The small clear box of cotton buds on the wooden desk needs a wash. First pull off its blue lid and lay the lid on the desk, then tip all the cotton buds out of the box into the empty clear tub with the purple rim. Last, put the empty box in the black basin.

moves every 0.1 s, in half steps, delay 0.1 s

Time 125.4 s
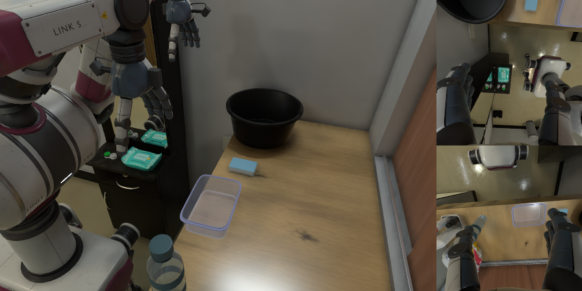C537 R457583372500600500533500594126t500425645i523574647m500574647r477574647e410535309 L467576479500600500467500406126t500576645i523426647m500426647r477426647e441535406

hold
L500502500
L500508500498500504500
L497520499495498510500e508500509
L496534500493496519500e511500514
L493548500490496525500e517502520
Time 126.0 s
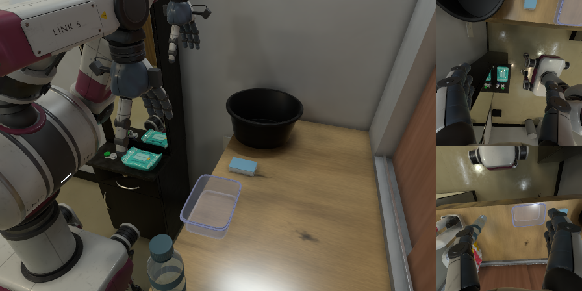C537 R456583372500600500533500594126t500425645i523574647m500574647r477574647e410535309 L467578479497600498467497405126t500576645i523426647m500426647r477426647e442536406

L490560499488498534500e523504526
L486568497487498539500e528506532
L482572495486498545500e530506540
L477576493484500550500e533508545
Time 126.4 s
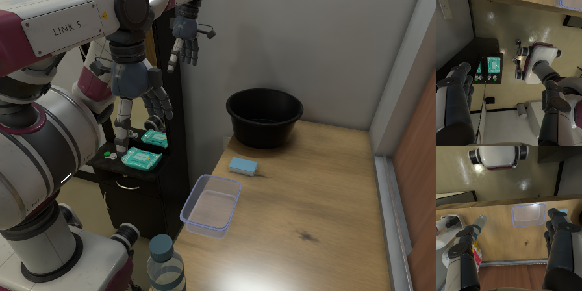C537 R457583372500600500533500594126t500425645i523574647m500574647r477574647e410535309 L464589478474596490472483406126t500576645i523426647m500426647r477426647e447536412

L473578491486504556500e536512546
L468578490488508560500e538516549
L468574490489514561500e539518554
L469570491491518560500e537520559
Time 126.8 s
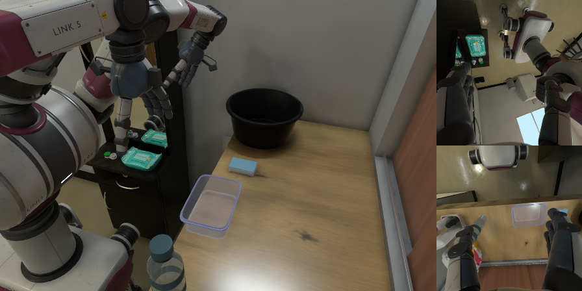C537 R457583372500600500533500594126t500425645i523574647m500574647r477574647e410535308 L458605476439577482481463409126t500576645i523426647m500426647r477426647e454539421

L474568493493524556500e536522560
L486570492499528548500e532524562
L502572489508530535500e526522564
L515574483515530519500e519520568
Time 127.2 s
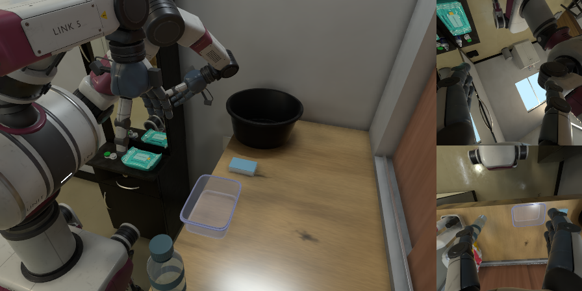C537 R457583372500600500533500594126t500425645i523574647m500574647r477574647e410535309 L452619475411545492484452414126t500576645i523426647m500426647r477426647e462544434

L527576476518530505500e513518570
L536576468517530494500e512522571
L543572456514528481500e508522568
L550564447512524471500e502520570
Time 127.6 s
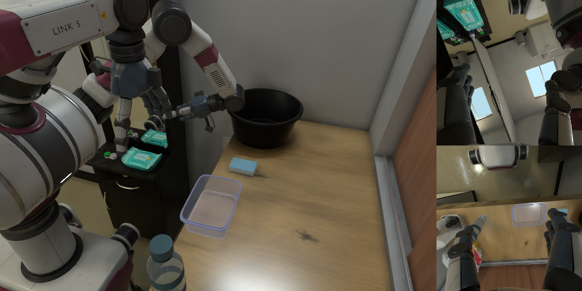C537 R456583372500600500533500594126t500425645i523574647m500574647r477574647e410535309 L457635471409537517468461414126t500576645i523426647m500426647r477426647e466549448

L553554438509518461500e500524571
L559546432504512455500e497522566
L565532426501506450500e495522560
L565516423497500447500e492522559
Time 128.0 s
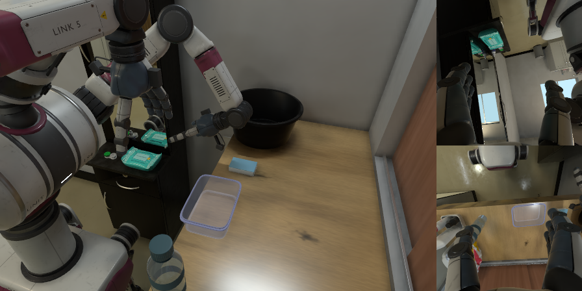C537 R457583372500600500533500594126t500425645i523574647m500574647r477574647e410535308 L468647459424556533448478417126t500576645i523426647m500426647r477426647e466554461

L565504423493492448500e491524557
L565492426490486450500e491524553
L563480432489484453500e489522550
L559470439487482456500e488520545
